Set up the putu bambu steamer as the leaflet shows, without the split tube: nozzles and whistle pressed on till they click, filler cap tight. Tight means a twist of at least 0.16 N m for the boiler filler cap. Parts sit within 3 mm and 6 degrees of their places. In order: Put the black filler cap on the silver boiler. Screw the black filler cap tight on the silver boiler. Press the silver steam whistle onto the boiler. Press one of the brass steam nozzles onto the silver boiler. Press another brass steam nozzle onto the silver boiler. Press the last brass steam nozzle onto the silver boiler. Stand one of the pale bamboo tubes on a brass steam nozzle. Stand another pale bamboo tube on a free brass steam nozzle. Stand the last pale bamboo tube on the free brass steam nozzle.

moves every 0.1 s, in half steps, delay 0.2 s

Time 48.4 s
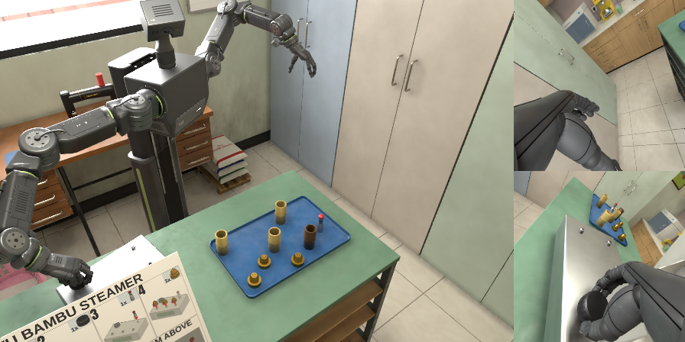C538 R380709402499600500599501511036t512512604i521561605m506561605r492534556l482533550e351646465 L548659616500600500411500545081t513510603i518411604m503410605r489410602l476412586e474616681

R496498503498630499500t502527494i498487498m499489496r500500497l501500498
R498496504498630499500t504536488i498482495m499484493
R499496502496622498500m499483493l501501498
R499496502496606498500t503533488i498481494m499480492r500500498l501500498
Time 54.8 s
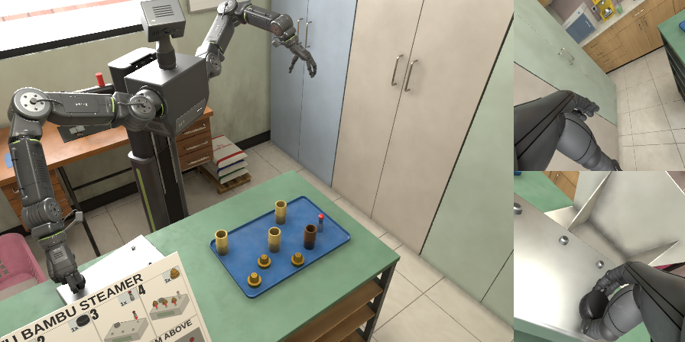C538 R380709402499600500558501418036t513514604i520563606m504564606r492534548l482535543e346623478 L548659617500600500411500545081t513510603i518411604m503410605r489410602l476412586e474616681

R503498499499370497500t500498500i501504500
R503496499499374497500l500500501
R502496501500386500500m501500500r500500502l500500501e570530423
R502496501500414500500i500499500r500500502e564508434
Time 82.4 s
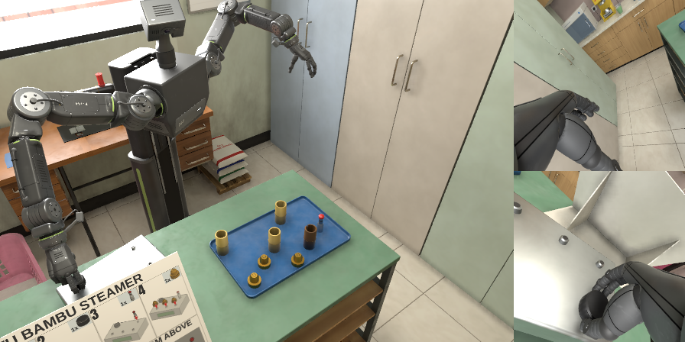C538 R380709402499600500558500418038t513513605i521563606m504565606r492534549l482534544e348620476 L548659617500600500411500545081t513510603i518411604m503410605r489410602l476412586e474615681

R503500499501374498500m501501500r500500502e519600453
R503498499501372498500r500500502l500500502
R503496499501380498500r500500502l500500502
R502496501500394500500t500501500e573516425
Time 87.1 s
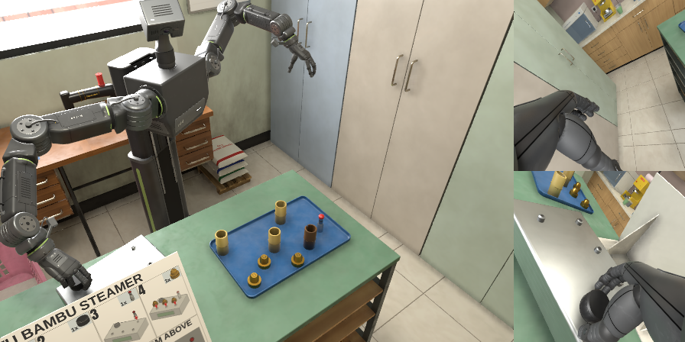C538 R380710402499600500596501472052t513507604i520572605m505571606r492533552l482534547e343643474 L547659617500600500411500545081t513510603i518411604m503410605r489410602l476412586e474616681

R502498501500448500500l500500501
Rr500501501
Rl500500501
Rr500501501
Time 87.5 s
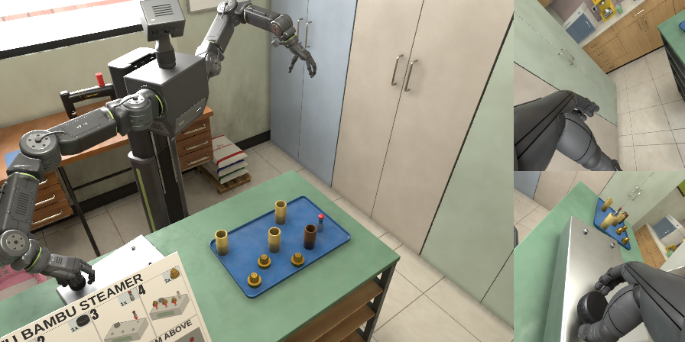C538 R380709402500600500597500522050t513508604i520571605m505571605r492533554l482532549e352647464 L548659616500600500411500545081t513510603i518411604m503410605r489410602l476412586e474616681

Rr500500501
Rt500504500i500496500m500497500
R499498502500502500500t500505500i500494500m500495500
R499498502500504500500t500505500
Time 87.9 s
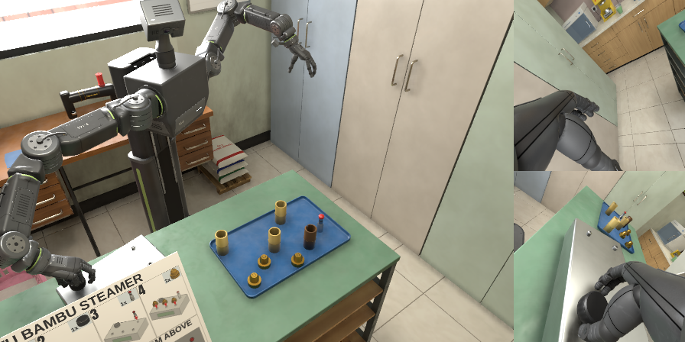C538 R380709402500600500596500528050t513508604i520571605m505571605r492534555l482532550e353647463 L547659617500600500411500545081t513510603i518411604m503410605r489410602l476412586e474615681

Rt500505500i500495500m500495500
R499498502500506500500t500501500i500495500m500495500
R499498502500508500500t500499500m500495500
R499498502500520500500i500496500m500495500
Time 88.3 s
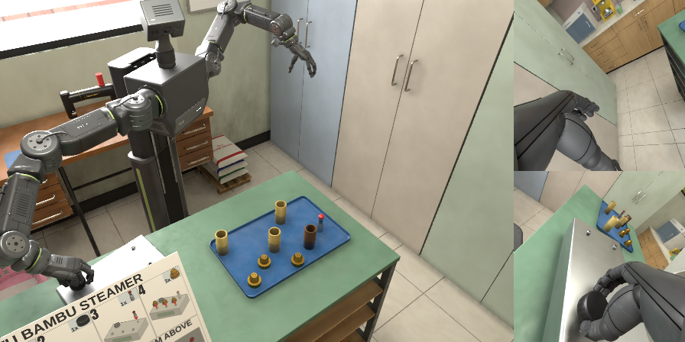C538 R380709402500600500597500526039t513513604i520564605m505565605r492534556l482532550e353647464 L547659617500600500411500545081t513510603i518411604m503410605r489410602l476412586e474615681

R499500502500552500500i500496500m500495500
R498500504500588500500i500501500m500495500e445468557
R498498504500616500500t501508500i499497500m500496499
R496498503498628499500t502522496i499491498m500491496r500500498l500501499
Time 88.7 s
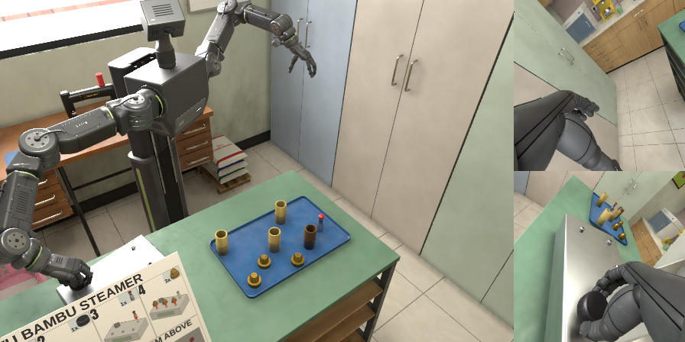C538 R380709402499600500599501510036t512512604i520560605m505560606r492534556l482532550e351646466 L548659617500600500411500545081t513510603i518411604m503410605r489410602l476412586e474615681

R496496503498632499500t503533490i498484496m500484493l501500498e474406556
R496496503499630497500t503534488i498483495m499482492r500500497
R498496504498620499500t503534488i498481494m499479492l501500498
R498496504496602498500t503533488r500500498l500500498
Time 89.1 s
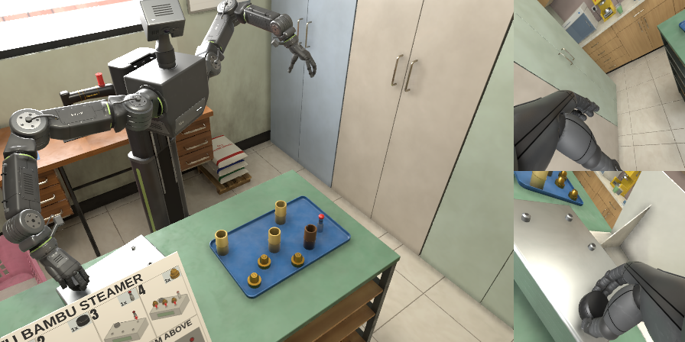C538 R380710402498600501588502452032t513516604i520560605m505561605r492534554l482533549e342637476 L547659617500600500411500545081t513510603i518411604m503410605r489410602l476412586e474615681

R498496504496568498500r500500498l500500498
Rr500500498l500500498
hold
Rr500500498l500500498
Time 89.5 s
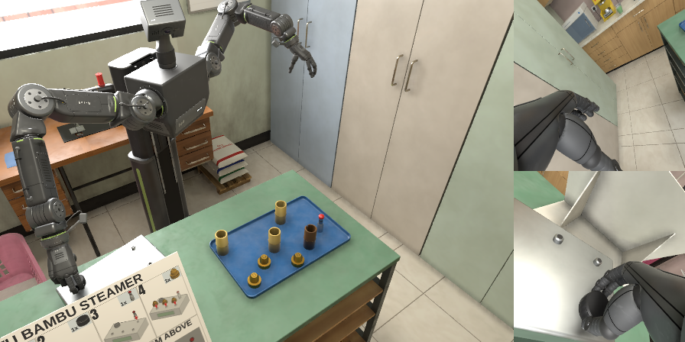C538 R380710402499600500543500410030t513517604i521559605m505561606r492533551l483533546e352616475 L548659616500600500411500545081t513510603i518411604m503410605r489410602l476412586e474616681

hold
R498498504
Rr500501498l500501499
hold
hold
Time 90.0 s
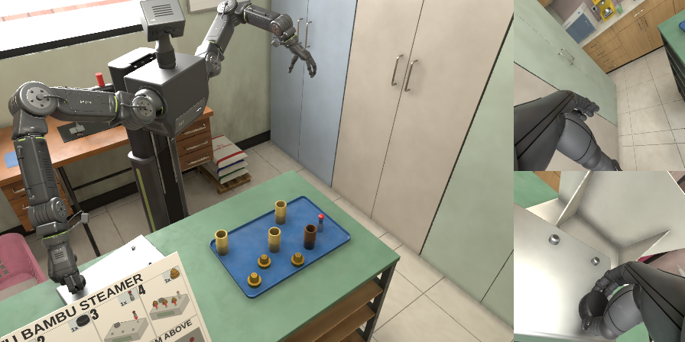C538 R380710402500600500540500409030t513517604i521559605m505561606r492534549l482533544e354614474 L548659616500600500411500545081t513510603i518411604m503410605r489410602l476412586e474616681

hold
R499498502r499501499l500501499
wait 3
R498498504500498500500t501523494i498488497m500486495r500501500
R497496505500496500500t500505499i499497499m500496499r500501500
R497498505500492500500t500499500i500501500m500501500r500499500
R498498504500482500500t500499500i500501500m500501500r500499500
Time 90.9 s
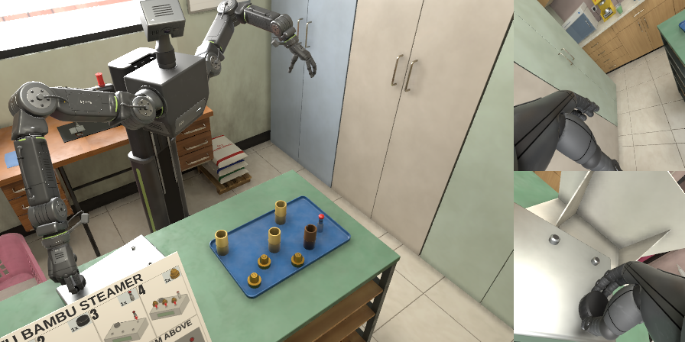C538 R380710402500600500541500409031t513517604i521559605m505561606r491535547l482535543e354614473 L548659617500600500411500545081t513510603i518411604m503410605r489410602l476412586e474616681

R498498504500456500500t500498500i500501500m500501500e440566526
R499498502500426500500t500498500i500501500m500502500
R499498502500400500500t500494500i500506500m500506500r500500502l500500501
R502498501500384500500t499492500i499510500m500509499r500499503l500499502e464630496
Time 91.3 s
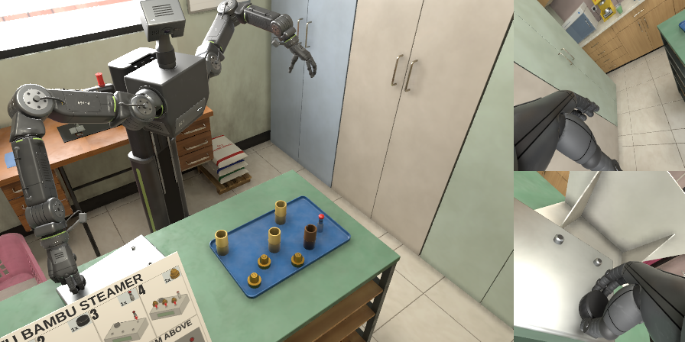C538 R380709402499600500549500413035t514515605i521562605m505563606r492535547l482535543e350618476 L548659617500600500411500545081t513510603i518411604m503410605r489410602l476412586e474616681

R502498501501374498500t499494500i499508500m500506499r500499506l500498505
R503498499501370498500t499497500i499503500
R503498499501376498500
R502496501500386500500t500501500m501499500r500500502e570532423
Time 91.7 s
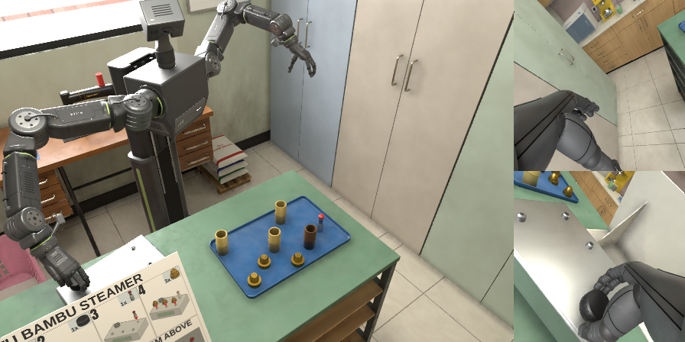C538 R380710402499600500589501455050t513508605i520571605m505571605r492534550l482534545e342639477 L547659617500600500411500545081t513510603i518411604m503410605r489410602l476412586e474616681

R502496501500414500500t500501500r500500502l501500501
R501498503500448500500l501500501
Rl501500501
Rr500500501l500500501
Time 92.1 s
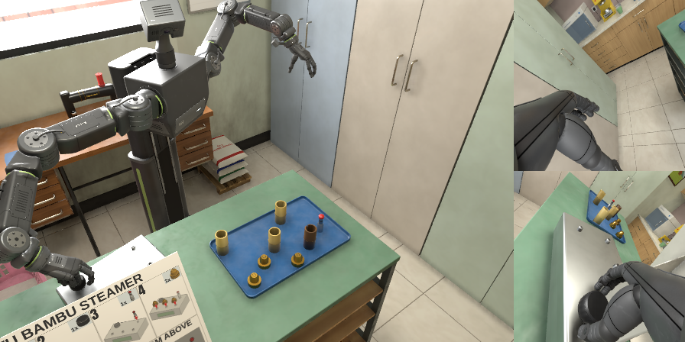C538 R380709402500600500598500518050t513508605i520571605m505571605r492533554l482533548e351647466 L548659616500600500411500545081t513510603i518411604m503410605r489410602l476412586e474616681

R499498502l500500501
Rl500500501
Rt500503500i500497500m500497500
R500498500500502500500t500505500i500495500m500495500
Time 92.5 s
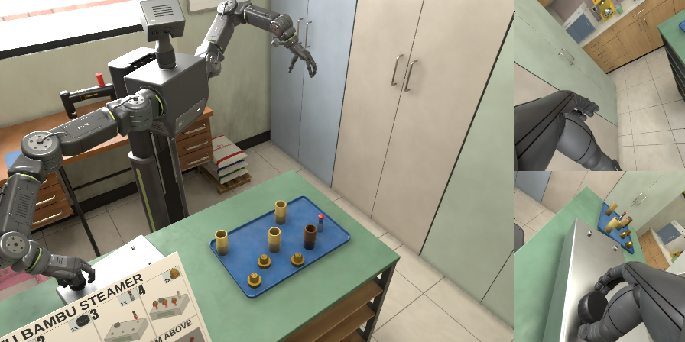C538 R380709402500600500596500528050t513508605i520571605m506570605r492533555l482532549e353647463 L547659617500600500411500545081t513510603i518411604m503410605r489410602l476412586e474616681

R499498502500504500500
R499498502500506500500t500504500i500495500m500495500
R499498502500506500500t500504500i500495500m500495500
R499498502500508500500t500504500i500495500m500495500
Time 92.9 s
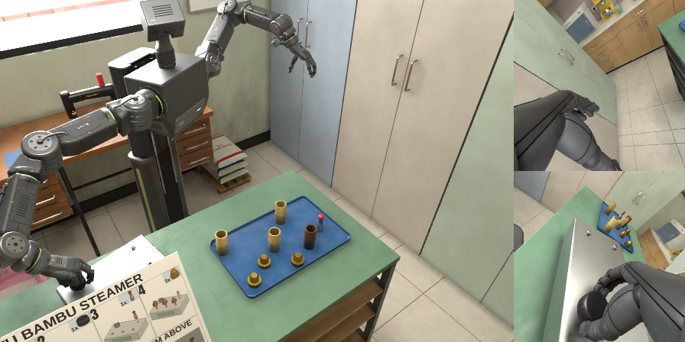C538 R380709402500600500596500527041t513512605i520566605m506566605r492533556l482532550e353647463 L548659617500600500411500545081t513510603i518411604m503410605r489410602l476412586e474616681

R501498503500518500500t500499500i500494500m500495500
R501500503500552500500i500494500m500498500
R499500502500588500500t501509499i500496499m499497499e446464560
R496498503500616500500t502523495i499491497m499491497r500500498l500501498
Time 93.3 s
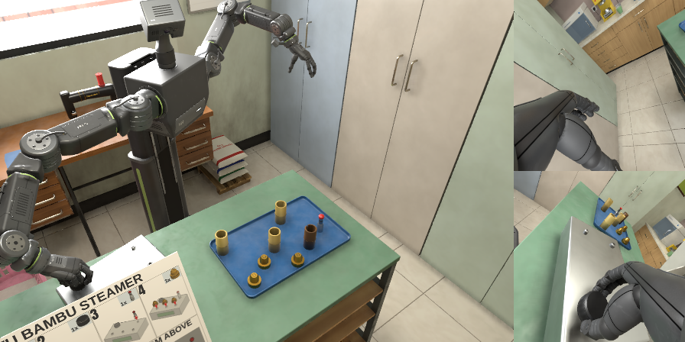C538 R380709402500600500598500520035t512513605i520561606m506561605r492533556l482532550e352647464 L548659617500600500411500545081t513510603i518411604m503410605r489410602l476412586e474616681

R496498503500628500500t503535489i498485495m499485494l501500498
R499496502498632499500t504534487i498483494m500483493r500500497
R499496502498630499500t504534487i497481494m500481492l501500498
R498496504496620498500t504533488r500500498
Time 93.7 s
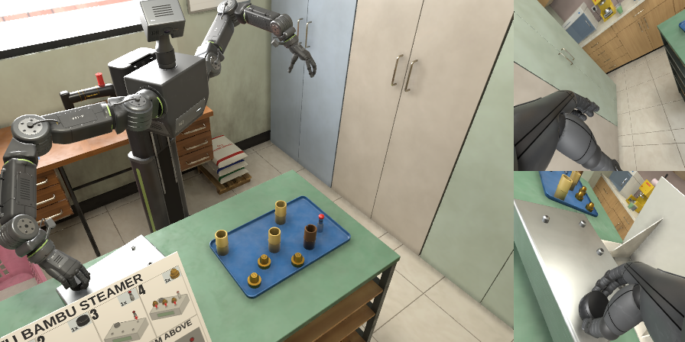C538 R380710402499600501592502460031t512516604i521560605m505561605r492533554l482533548e344640474 L547659617500600500411500545081t513510603i518411604m503410605r489410602l476412586e474616681

R498496504496602498500r500500498l500500498
R498496504498568499500r500500498l500500498
hold
Rr500500498l500501498
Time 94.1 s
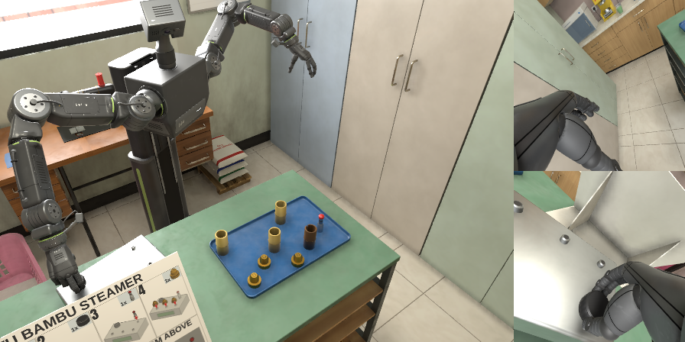C538 R380710402499600500549500413031t512517604i520560605m506561605r492533552l483533546e348621476 L548659617500600500411500545081t513510603i518411604m503410605r489410602l476412586e474616681

hold
hold
R498498504r500501498l500501499
hold
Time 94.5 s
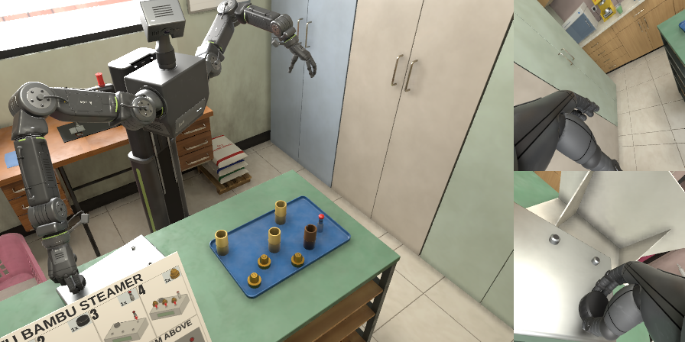C538 R380710402500600500540500409030t512517604i520559605m506561605r492533549l482534544e354614474 L548659616500600500411500545081t513510603i518411604m503410605r489410602l476412586e474616681

hold
hold
hold
R499498502r500501499
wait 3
R498498504500498500500t503523494i498488497m499487496r500501500
R497496505500496500500t501506499i500497499m500497499r499500500
R497496505500492500500t500499500i500501500m500501500r500499500
R498498504500482500500t500499500i500501500m500501500r500499500
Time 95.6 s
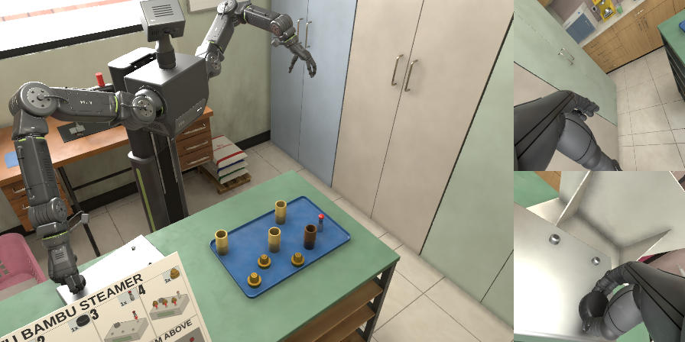C538 R380710402499600500541500409031t512517604i520559605m506561605r492535547l482535543e355614473 L548659617500600500411500545081t513510603i518411604m503410605r489410602l476412586e474616681

R498498504500456500500t500498500i499501500m500501500e437570527
R499498502500426500500t500497500i500501500m500501500
R499498502500398500500t500493500i500506500m500506500r500500501l500500501e432634520
R499498502501382498500t500492500i500510500m500510500r500499503l501498502
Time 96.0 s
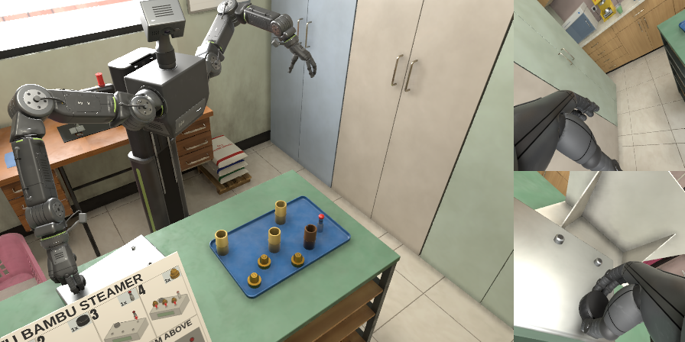C538 R380710402499600500549501413035t512515604i520562605m506563605r492534547l482535543e350618476 L548659617500600500411500545081t513510603i518411604m503410605r489410602l476412586e474616681

R502498501499378497500t500495500i500508500l500499504
R504498500499386497500i500503500m499503500r500500506l500499503
R504498500499412497500m499499500r500500504
R502496501500448500500l500500501
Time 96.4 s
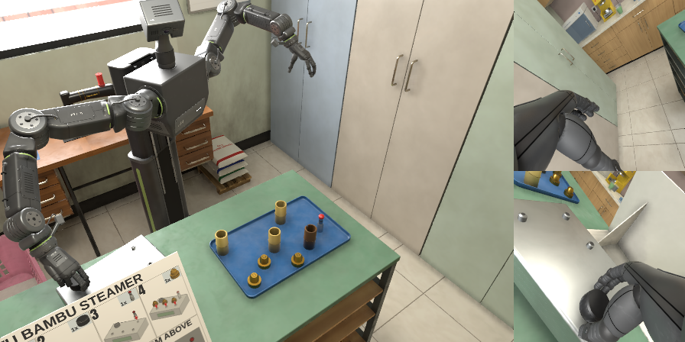C538 R380710402499600500590501455051t512508605i520571605m506572606r492534550l482533545e342639477 L547659617500600500411500545081t513510603i518411604m503410605r489410602l476412586e474616681

Rt500501500r500500502l500500501
Rm500499500l500500501
Rl500500501
R499498502500500500500l501500502
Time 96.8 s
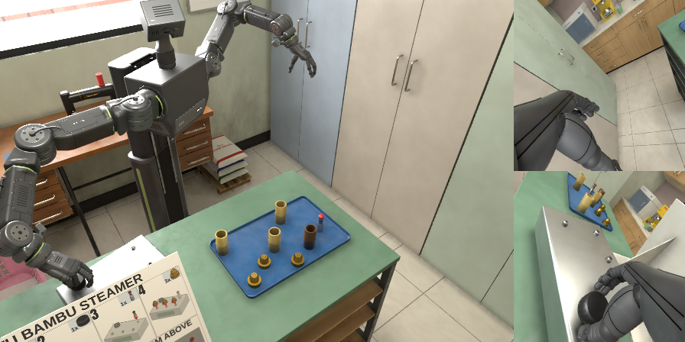C538 R380709402500600500600500493051t512507604i520571605m505571606r492534554l482533547e345646471 L548659616500600500411500545081t513510603i518411604m503410605r489410602l476412586e474616681

R502500501
Rt500503500i500497500m500496500
R500500500500502500500t500505500i500495500m500495500
Ri500495500m500495500
R499498502500504500500t500505500i500495500m500494500
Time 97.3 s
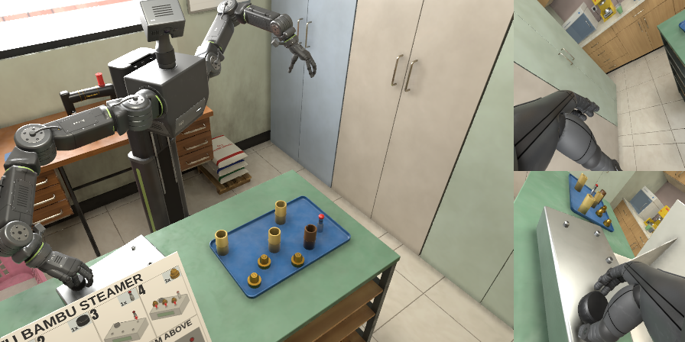C538 R380709402500600500600500493049t512508604i520570605m505570606r492534555l483533549e346646471 L547659617500600500411500545081t513510603i518411604m503410605r489410602l476412586e474616681

R499498502500506500500t500504500i500495500m500494500
R499498502500510500500t500504500i500495500m500494500
R499498502500520500500t500499500i500495500m500494500
R499500502500554500500i500495500m500500499e478468531
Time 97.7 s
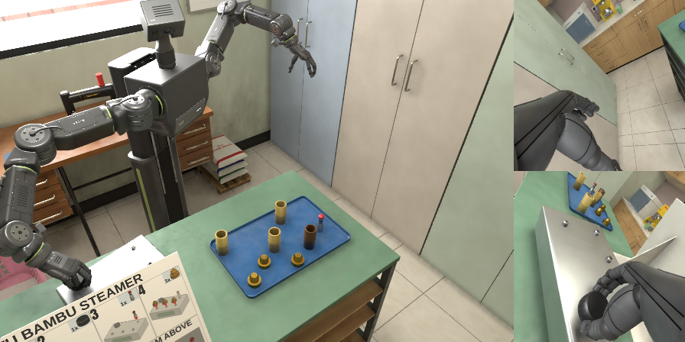C538 R380709402500600500600500492038t512513605i520565605m505564606r492534555l483533549e345645471 L547659617500600500411500545081t513510603i518411604m503410605r489410602l476412586e474616681

R499500502500590500500t501502500i499499500m500498499
R498498504500616500500t502518497i499494499m500492497r500500499l500500499
R498496504498626499500t503530492i498487496m500485495r500500497l500500498
R496496503498620499500t504535487i498482494m499481492
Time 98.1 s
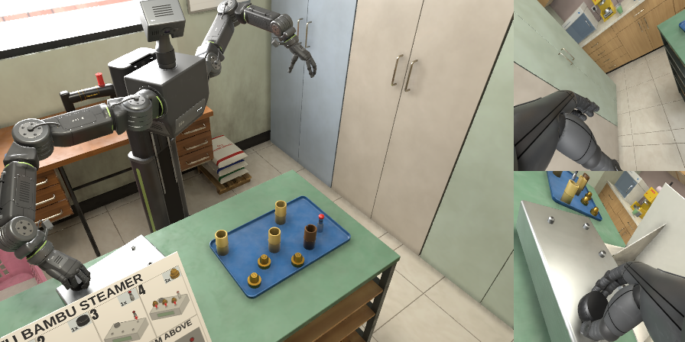C538 R380710402499600500597501475036t512512605i521560606m505561606r492534555l483533549e343642475 L548659617500600500411500545081t513510603i518411604m503410605r489410602l476412586e474616681

R499496502496604498500t503532488l500500498
R499496502498570499500t503533488i497480494m499479492r500500498l500500498
R499496502498538499500r500500498
Rr500500498l500500498
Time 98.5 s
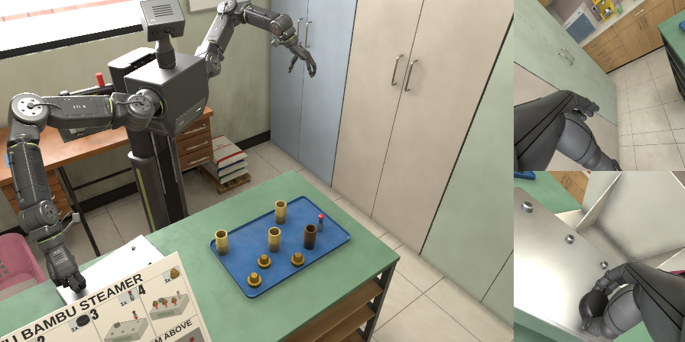C538 R380710402499600501555501416030t513517604i521560605m505561605r492534552l482533547e347622477 L548659617500600500411500545081t513510603i518411604m503410605r489410602l476412586e474616681

Rt503534487r500500498
Rt503531489i497483495m499481493r500500498l500501498
Rt503532488i497482494m499480492l500500499
R498496504500498500500t501516496i499491498m500490497
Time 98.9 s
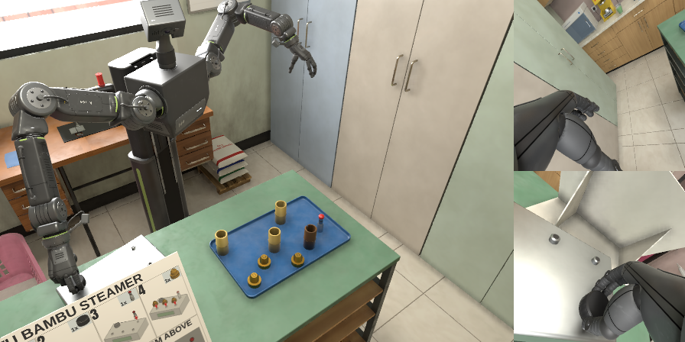C538 R380710402500600500540500408030t513517605i521559605m505561605r492534550l482533545e354614474 L548659616500600500411500545081t513510603i518411604m503410605r489410602l476412586e474616681

R498496504500496500500t500499500i501500500m501500500r500500501l500499501
R498496504500492500500i501501500m501501500l500500501
R498496504500488500500t500499500i500501500m500502500
R498498504500468500500t499499500i500502500m500502500e451552522
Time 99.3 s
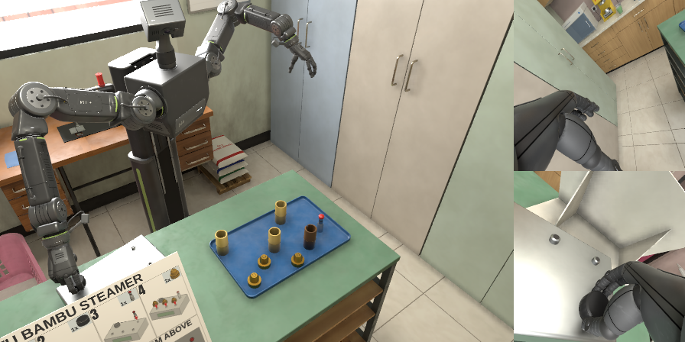C538 R380710402500600500541500409032t513516605i521560606m505561606r492534549l482533544e354615474 L548659616500600500411500545081t513510603i518411604m503410605r489410602l476412586e474616681

R499498502500440500500t499497500i500502500m500503500
R499498502500414500500t500492499i499508499m500508499r500500502l500500501
R499500502500392500500i499509499m500509499r500500503e450638506
R502500501501380498500t500495500i499506500m500505500r500500503l500500501
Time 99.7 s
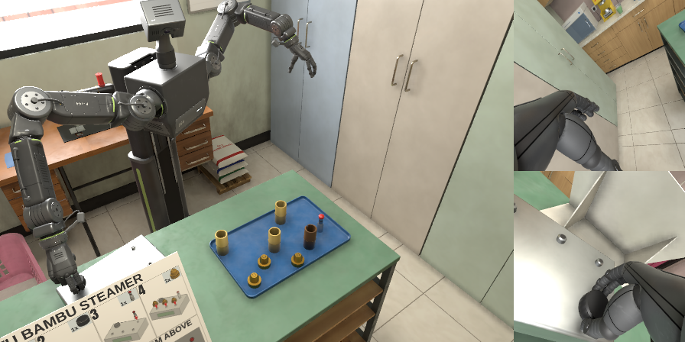C538 R380709402499600500554501416037t513514605i521563606m505565606r492534550l482533545e347622477 L548659617500600500411500545081t513510603i518411604m503410605r489410602l476412586e474616681

R503500499499372497500t500499500m500501500r499501503l500500501
R504498500499372497500r499500503l500500501
R503496499498380499500l500500501
R502496501500396500500l500500501e573512425 Le500500500
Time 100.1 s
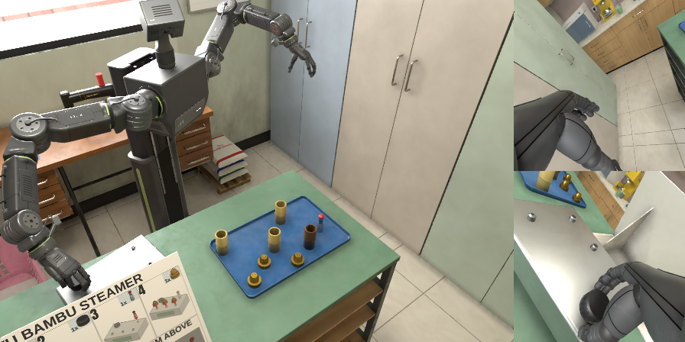C538 R380710402499600500593501463052t513507604i520571605m505572606r492534553l482533546e342642476 L547659617500600500411500545081t513510603i518411604m503410605r489410602l476412586e474616681

R502496501500430500500l500500501
R501498503502464501500l500500501
Rl500500501
Rl500500501
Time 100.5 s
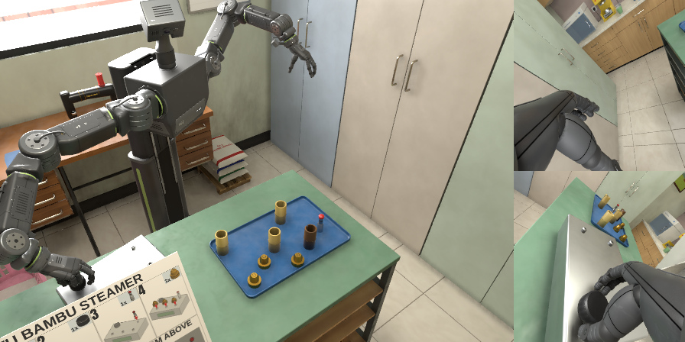C538 R380709402500600499597500523051t513508604i520571606m505571605r491533555l482533548e351647465 L548659617500600500411500545081t513510603i518411604m503410605r489410602l476412586e474616681

hold
Rt500502501l501499502
Rt500506501i500495500m500495500
R500498500500502500500t500506500
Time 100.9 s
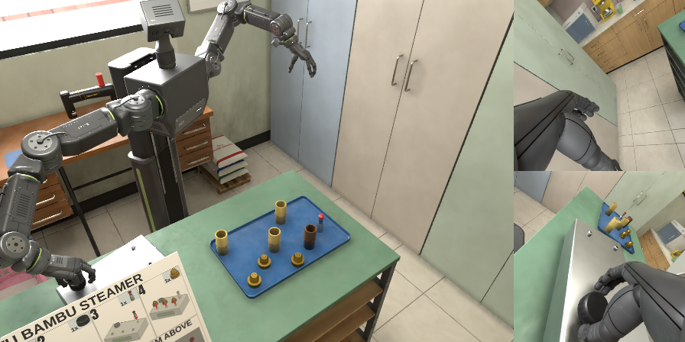C538 R380709402500600500596500528051t513508604i520571606m505571605r491533555l481533549e353647463 L547659617500600500411500545081t513510603i518411604m503410605r489410602l476412586e474616681

R500498500500504500500t500504500m500495500
R499498502500506500500t500504500i500495500m500495500
R499498502500508500500t500498500i500495500m500495500
R499498502500510500500t500498500i500494500m500495500
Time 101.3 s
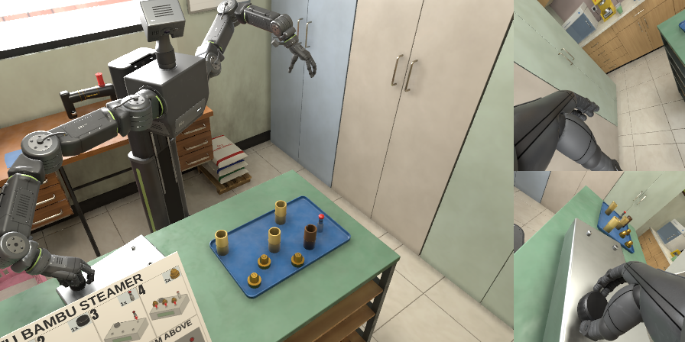C538 R380709402500600500596500527041t513512605i520566606m505567605r491533556l482532550e353647463 L548659617500600500411500545081t513510603i518411604m503410605r489410602l476412586e474616681

R501498503500524500500i500494500m500495500
R501498503500544500500i500494500m500495500
R499498502500560500500i500499500m500495500
R497498501498568499500t500508499i499495499m500496499
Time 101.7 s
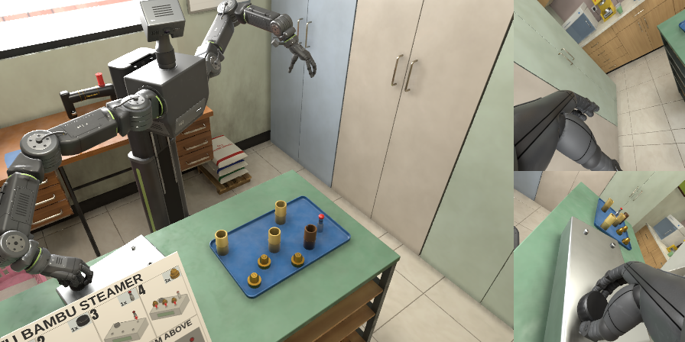C538 R380709402500600500598500521037t513511605i520561606m505561605r491533556l482532550e352647464 L548659617500600500411500545081t513510603i518411604m503410605r489410602l476412586e474616681

R497498501498570499500t501522496i498489497m500491496r500500498l500500498e463468544
R497498501498570499500t503533490i498483494m500485493
R497498501500570500500t503534488i498482493m499483492r500500497l501500498
R497498501500570500500t503535488i497480493m499481492l501501498
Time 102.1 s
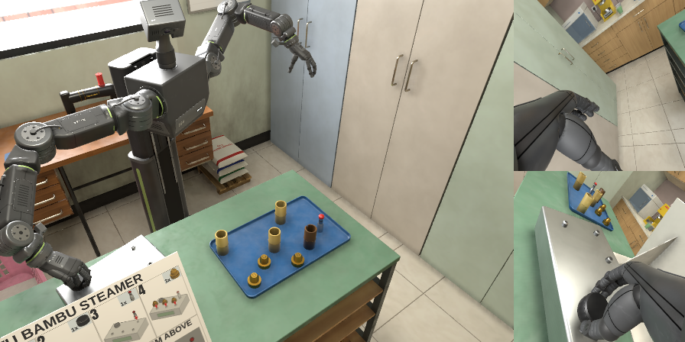C538 R380709402499600500599501487032t513514604i520558606m505560606r491533555l482532550e345643471 L548659617500600500411500545081t513510603i518411604m503410605r489410602l476412586e474616681

R496498503500570500500r500500498
R496498503498570499500r500500498l500500498
R496498503498570499500r500500498l500500498
R495498502498568499500
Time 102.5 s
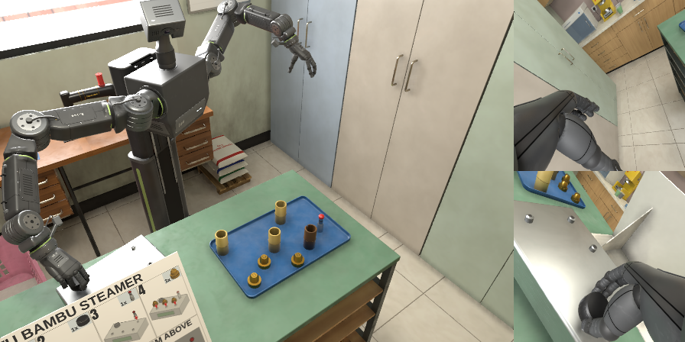C538 R381710402499600501589501454030t513515604i520558605m504559605r491533553l483533547e342636477 L548659617500600500411500545081t513510603i518411604m503410605r489410602l476412586e474616681

R495498502500568500500t504534488r500500498l500501498
R495496502500570500500
R495498502500558500500
Rt507534488m500480492r500501498l500501499
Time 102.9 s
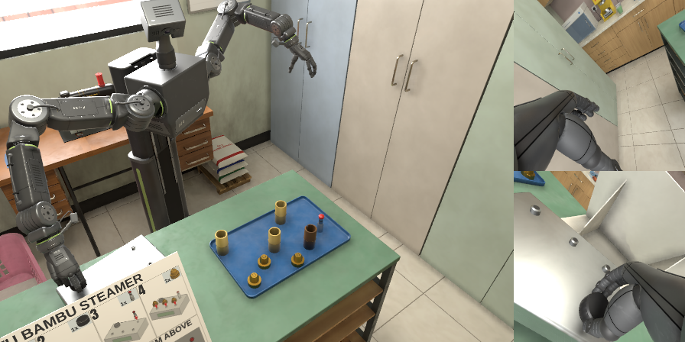C538 R381710402500600500562500422030t510516604i519558605m505560605r492533550l482533545e345625477 L548659617500600500411500545081t513510603i518411604m503410605r489410602l476412586e474616681

R496498503500500500500
Rt510534488l500501499
hold
hold
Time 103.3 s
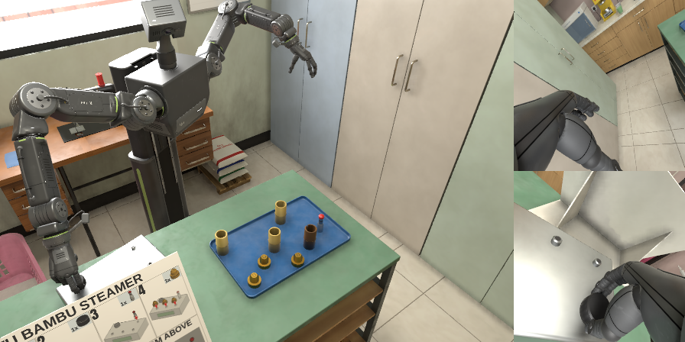C538 R381710402500600500542500409030t508516604i520557605m507560606r492534548l482535544e353615474 L548659617500600500411500545081t513510603i518411604m503410605r489410602l476412586e474616681

Rt509534487m498479491r500501499
R501498503500500500500
hold
hold
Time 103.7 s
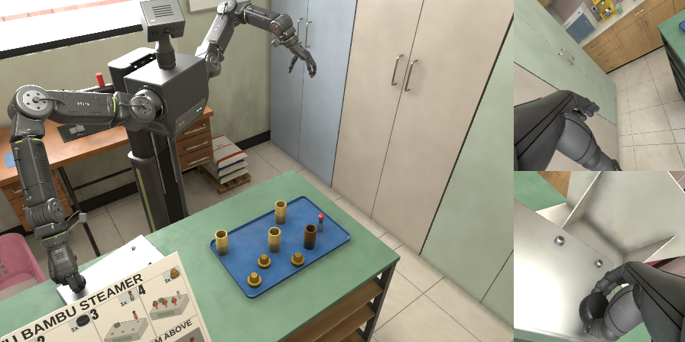C538 R381710402500600500547500412030t510515604i520557605m507560606r492534548l482535543e351618475 L548659616500600500411500545081t513510603i518411604m503410605r489410602l476412586e474616681

Rt510535487r500501500
hold
R501498503500500500500
hold
Rt511535487m497479491
